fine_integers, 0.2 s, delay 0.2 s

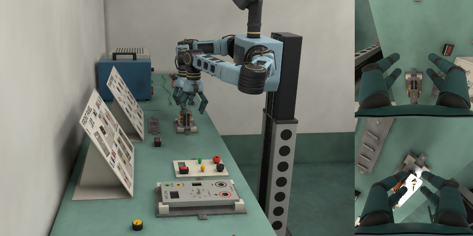R 368 -45 114, 0 0 -100, -81 -59 0, 28, tips 19 -22 131, 19 22 131, -19 22 131, -19 -22 131. L 363 236 161, 0 0 -100, 100 -1 0, 55, tips 19 36 131, 19 -35 131, -19 -35 131, -19 36 131. Base. Camera 581 1778 635, -9 -95 -31, -100 10 1
36800,-4497,11412,28023,-14173,72,2783,1876,-2170,13119,1857,2233,13090,-1857,2176,13095,-1857,-2213,13090,36321,23570,16110,22276,22127,42,5528,1857,3604,13053,1857,-3545,13094,-1857,-3527,13070,-1857,3584,13104,0,0,0

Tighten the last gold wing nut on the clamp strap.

36603,-4517,11430,26930,-16104,52,1304,1876,-1318,13123,1857,1428,13090,-1857,1375,13098,-1857,-1404,13092,36323,23578,16107,22275,22127,40,5602,1857,3623,13055,1857,-3578,13097,-1857,-3560,13073,-1857,3637,13102,-1,-16,0
